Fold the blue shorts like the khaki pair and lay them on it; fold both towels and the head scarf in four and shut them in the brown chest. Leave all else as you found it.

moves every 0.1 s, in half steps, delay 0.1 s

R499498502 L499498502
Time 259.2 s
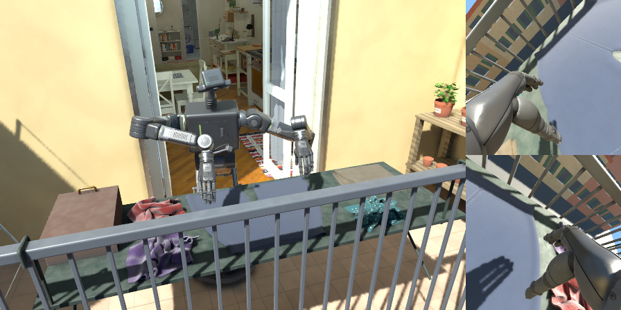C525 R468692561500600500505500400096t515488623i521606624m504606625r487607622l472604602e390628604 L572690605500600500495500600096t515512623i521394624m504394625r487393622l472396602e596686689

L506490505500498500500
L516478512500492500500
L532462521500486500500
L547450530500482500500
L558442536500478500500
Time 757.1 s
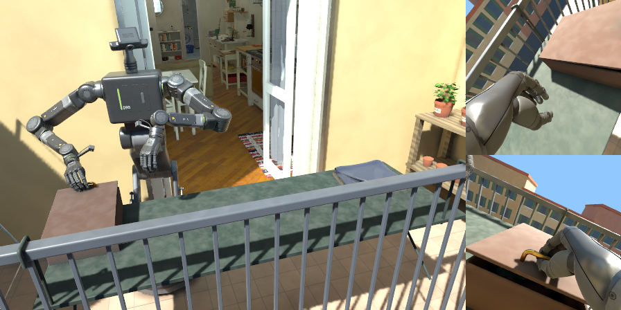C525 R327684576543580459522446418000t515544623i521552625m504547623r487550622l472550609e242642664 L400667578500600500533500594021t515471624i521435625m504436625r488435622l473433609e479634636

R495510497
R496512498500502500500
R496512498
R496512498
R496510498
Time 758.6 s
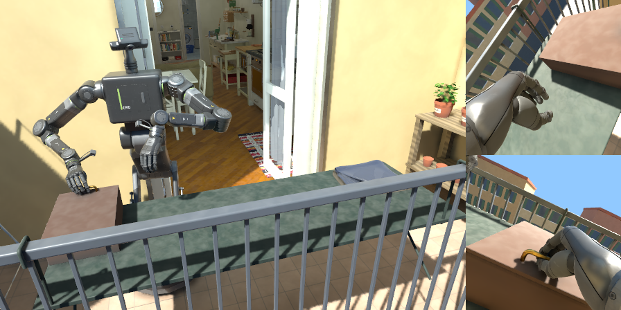C525 R326690577543579456522444420000t515544623i521552625m504547623r487551622l472550609e245648669 L400667579500600500533500594021t515471624i521435625m504436625r488435622l473433609e479634636

Rt502516493i500491496m501500500
Rt502517492
Rt502518492i499490496
Rt502519492m500499500
R499494502500500500500
hold
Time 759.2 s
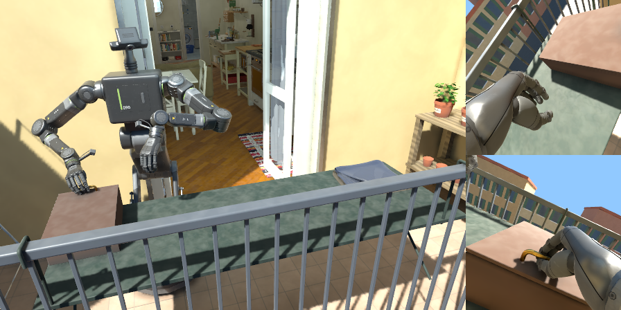C525 R326689577543579457522444420000t516543623i521552625m505547623r487550622l472550609e244647669 L400667578500600500533500594021t515471624i521435625m504436625r488435622l473433609e479634636

hold
Rl501499500
hold
R500502500t501510496i500495498r501498499
Rt500499500i500499500m500499500r500499500l499501500
Rt500498500i500502500m500501500r500501500l499502500
Rt500498500i500503500m500503500r500502500l499503500
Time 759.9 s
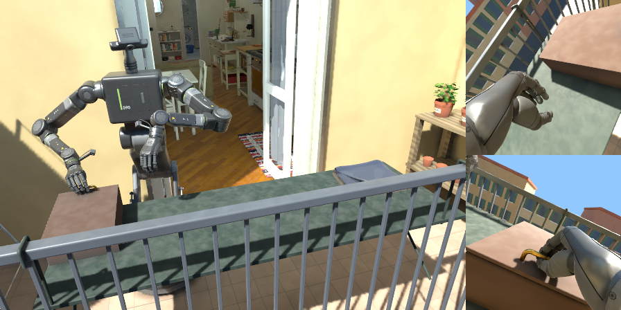C525 R326689577543579456522444420000t516542624i521553625m505547623r487550622l472550609e244647669 L400667578500600500533500594021t515471624i521435625m504436625r488435622l473433609e479634636

Rt499497500i500504500m500506501r500505500l499505500
Rt499490500i500509500m500510501r500512500l500514501
Rt499485500i500511500m500512501r500516500l500515500
R502498501t499488500m500513501l501512500
Rt499489501m499510501r501507500l501507499
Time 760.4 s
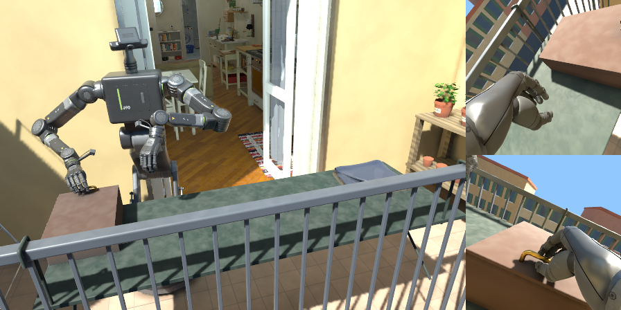C525 R326689576543579456521444420012t516534623i521564625m505558624r487563622l472564609e244647669 L400667578500600500533500594021t515471624i521435625m504436625r488435622l473433609e479634636

Rt499490501l501503500
Rt499490502
Rt499490502
Rt499489502
Rt499489502
Rt499489503
Rt499488503
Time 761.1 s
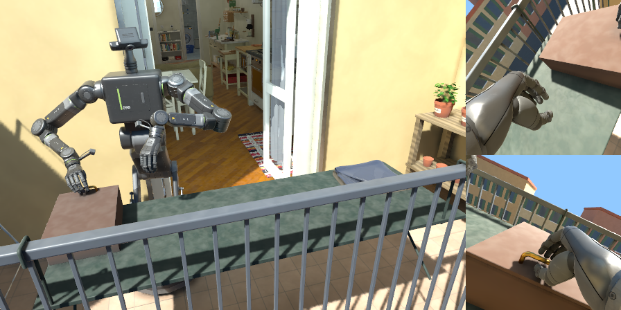C525 R326688576544579456522444420021t515530623i521566625m504566625r488567622l473569609e244647669 L400667578500600500533500594021t515471624i521435625m504436625r488435622l473433609e479634636

Rt499488503
Rt499487502
R496504504502502501500
R490500506503504499500t499486502
R485490513t499486502
R483480516
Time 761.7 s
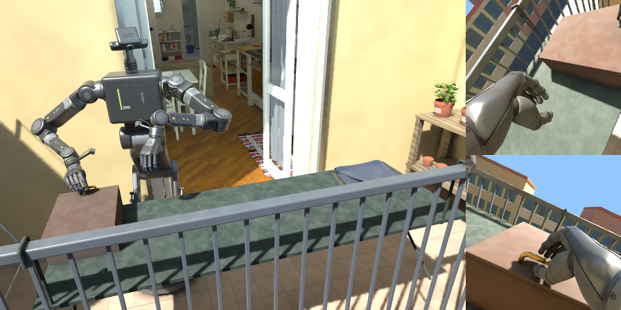C525 R325687577543579456520444420025t516526625i521567625m504566625r488567622l473569609e243645670 L400667578500600500533500594021t515471624i521435625m504436625r488435622l473433609e479634636

R487468513504502502500
R495460506504502504500t499499500
R504456500507502508500t500508499
R508458497507502508500t500510498
R508464497505502507500t501509498
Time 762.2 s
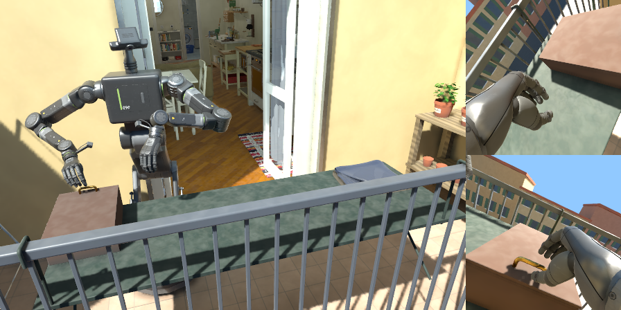C525 R323679579540582459521448417031t515520626i521567625m504566625r488567622l473569609e238635665 L400667578500600500533500594021t515471624i521435625m504436625r488435622l473433609e479634636

R507474499504502504500
R506486501t500502500
hold
hold
hold
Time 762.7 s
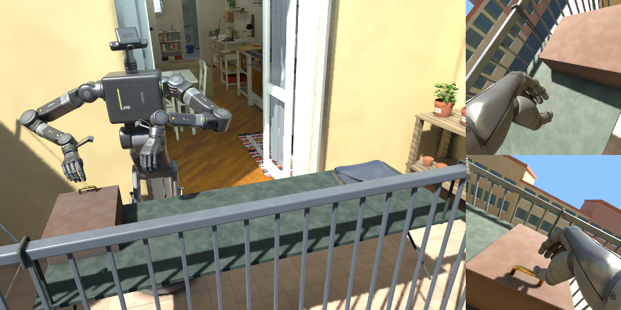C525 R324675579537584460521451416024t515527625i521567625m504566625r488567622l473569609e237633663 L400667578500600500533500594021t515471624i521435625m504436625r488435622l473433609e479634636

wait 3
R500498500
hold
hold
R504492497501500503500t500494500i500506501m500506501r500505500l500506500 L504496502t500506500i500494500m500493500r500493500l500493500
R505486494503502504500t500488500i500511501m500512501r500510500l500512500 L504490502500498500500t500512500i500488500m500487500r500487500l500488500
R510474489504502504500t500484500i500516500m500516500r500514500l500515500 L505484503t500517500i500483500m500483500l500483500
R513470487505502507500t500482500i500517500m500516500r500516500l500516499 L507482504500496500500t500518500i500482500m500484500r500484500l500482499
R514464485507502508500t500482500i500518500m500518500r500519500l500515498 L509480504t500519500i500482500m500482500r500484500l500483497
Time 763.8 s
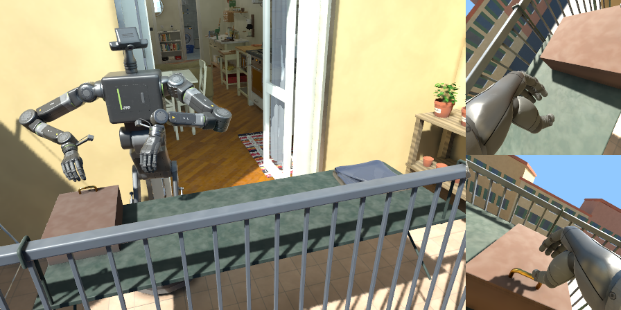C525 R325672577535586462521453414050t515515625i521579626m504579625r488579622l472582610e238632659 L401665579500600500532500595048t515484624i521421625m504421625r488423622l473419610e479633636

R514464485507502508500t500481500i500517500m500519500r500519500l500515496 L509480504500496500500t500519500i500484500m500482500r500483500l500485495
R514464485507502508500t500482498i500514499m500519499r500518499l500514494 L509480504t500515500i500483500m500481500r500483499l500487494
R514464485505502507500t500487498i500509499r500510499l500510495 L508480506500496500500t500513499i500487499m500486500r500484499l499490495
R513464487505502507500i500507498r500507499 L508480506
R513464487505502507500r500504500 L508480506500496500500l500498499
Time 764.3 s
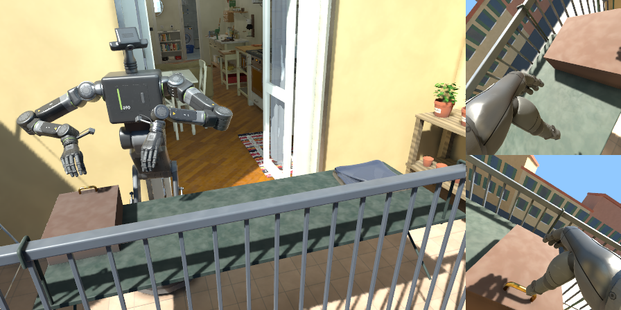C525 R328664573528590466523459411096t515489623i521602625m504605625r488604622l472603603e240632650 L403660580500600500529500596096t515510624i521395625m504395626r488397622l472397603e480631635

R514464485507502508500i500503499 L509480504l500499500
R514466485507502508500e516498459 L507480504500496500500t500501500
R511470487505502507500 L507482504
R508478493 L504488504
R505488498502500501500 L503494504
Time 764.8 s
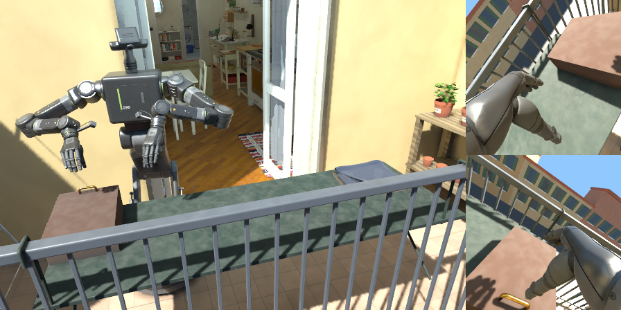C525 R331656570522593470524466409096t515487623i521606624m504606625r488607622l472604602e244632641 L404656581500600500527500596096t515512623i521395624m504394626r488394621l472397603e481629635

hold
hold
hold
hold
hold
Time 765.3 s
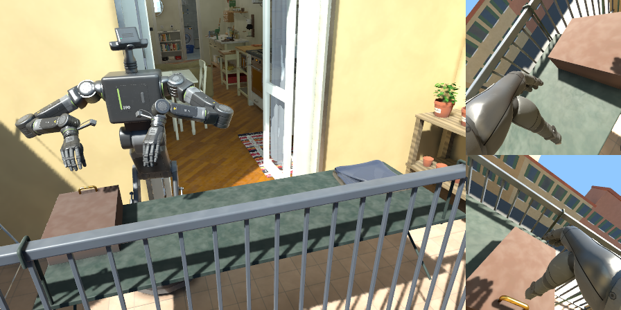C525 R331656570522593471524466409096t515487623i521606624m504606625r488607622l472604602e244632641 L404656581500600500527500596096t515512623i521395624m504394626r488394621l472397603e481629635

hold
hold
hold
hold
hold
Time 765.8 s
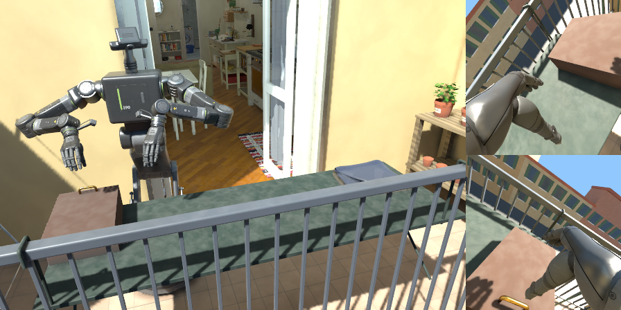C525 R331656570522593471524466409096t515487623i521606624m504606625r488607622l472604602e244632641 L404656581500600500527500596096t515512623i521395624m504394626r488394621l472397603e481629635

done
